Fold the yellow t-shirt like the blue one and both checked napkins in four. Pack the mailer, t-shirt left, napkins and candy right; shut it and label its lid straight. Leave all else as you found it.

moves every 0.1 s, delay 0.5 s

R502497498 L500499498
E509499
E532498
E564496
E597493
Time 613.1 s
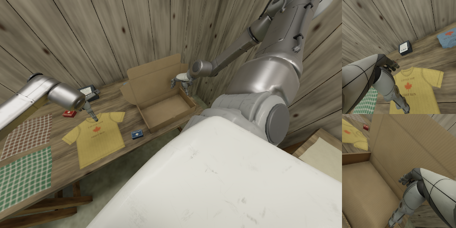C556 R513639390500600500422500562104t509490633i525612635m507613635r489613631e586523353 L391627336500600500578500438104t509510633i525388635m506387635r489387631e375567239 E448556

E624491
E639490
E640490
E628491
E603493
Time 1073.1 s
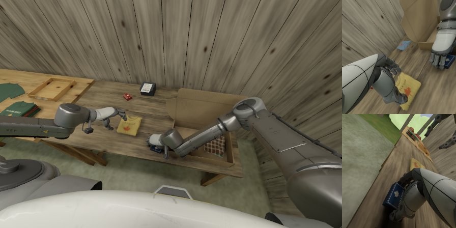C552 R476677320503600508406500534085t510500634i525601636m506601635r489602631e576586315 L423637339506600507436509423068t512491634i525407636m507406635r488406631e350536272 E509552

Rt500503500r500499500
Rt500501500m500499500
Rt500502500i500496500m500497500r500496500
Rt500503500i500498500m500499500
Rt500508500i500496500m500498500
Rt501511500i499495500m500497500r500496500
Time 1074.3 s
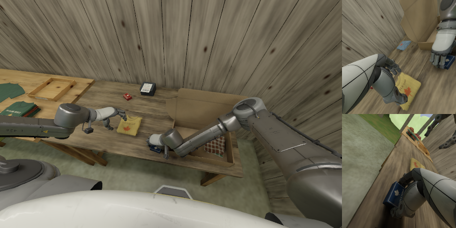C552 R476677320503600508406500534068t512510634i525595635m506595635r489593631e576586315 L423637339506600507436509423068t512491634i525407636m507406635r488406631e350536272 E509552

Rt500510500
Rt500509500
Rt500510500
Rt500510499
Rt500510499
Rt500510499
Rt500509500
Rt499509500
Rt499510500
Rt499510499
R501499499t499510499
R501496499t499510499
R501491499t499510499
R501487499t499510499
R501485499t499510500
R500484499t499510500
R500484499t499510500
R501483500t499510499
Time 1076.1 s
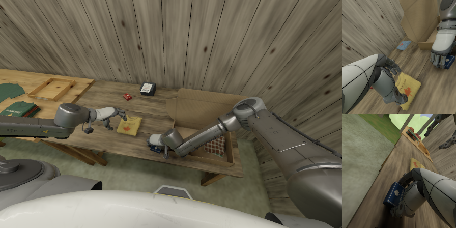C552 R476677320503600508406500534067t512511634i525594635m506594635r489589631e576586315 L423637339506600507436509423068t512491634i525407636m507406635r488406631e350536272 E509552

R502482499t499510499
R502483499t499510499e500484505
R502483499t499510499e500483505
R502484498t499510499e501486504
R502485498t499510499e501486504
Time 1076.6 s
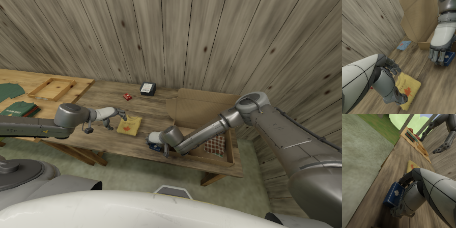C552 R476669320503600508406500534067t512511634i525594635m506594635r489589631e577581317 L423637339506600507436509423068t512491634i525407636m507406635r488406631e350536272 E509552

R502487499t499510499e501486504
R502488499t499510500
R505490499500499500500t499510500
R508493498500498500500t499510500
R514494496500498500500t499510499
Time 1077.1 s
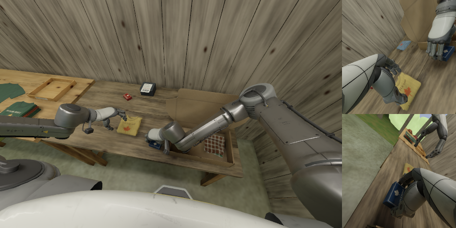C552 R476661320503600508406500534067t512511634i525594635m506594635r489589631e578573320 L423637339506600507436509423068t512491634i525407636m507406635r488406631e350536273 E509552

R522494495500498500500t499510499
R530495494500497501500t499510499
R537496493500497500500t499510499e534492490
R544496492500498500500t499510499e539488487
R548496490500498500500t498510499e542485484
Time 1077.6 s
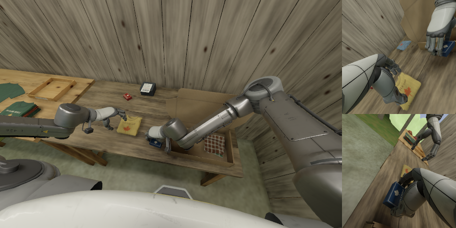C552 R478655320503600508406500533067t512511634i525594635m506594635r489589631e580567321 L423637339506600507436509423068t512491634i525407636m507406635r488406631e350536272 E509552

R551496490500497500500t498510499
R553496490500497500500t498510500
R554497490499498500500t498510500
R553498490499498499500t498510499
R551498490500497499500t498510499
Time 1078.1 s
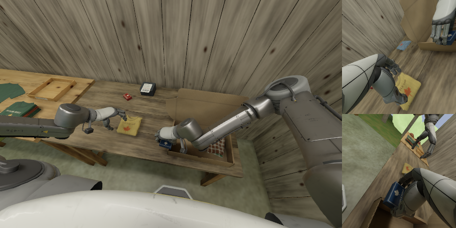C552 R495653317502600509404499529067t512511634i525594635m506594635r489589631e597564316 L423637339506600507436509423068t512491634i525407636m507406635r488406631e350536272 E509552

R548498491t498510499
R543498492499498500500t498510499
R538499493499497500500t498510499
R532500494t498510499
R526500495500499499500t498510499
